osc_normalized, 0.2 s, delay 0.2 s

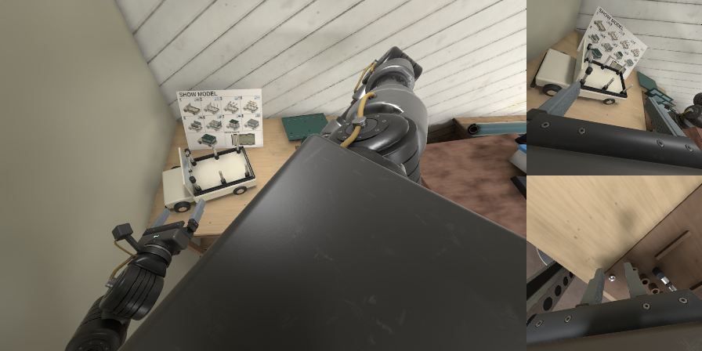R 154 -444 87, -1 -1 -100, 17 -99 0, 34. L 386 -69 317, 52 -77 -38, -68 -64 36, 110. Base. Head -52 57. Camera 93 -55 788, 33 -42 -84, -79 -62 0

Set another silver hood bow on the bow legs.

[-0.258, -0.146, 0.001, 0.005, -0.006, 0.123, 0.38, 0.000, 0.000, 0.000, 0.000, 0.000, 0.000, -1.00, 0.000, 0.000, 0.000, 0.000, 0.000]
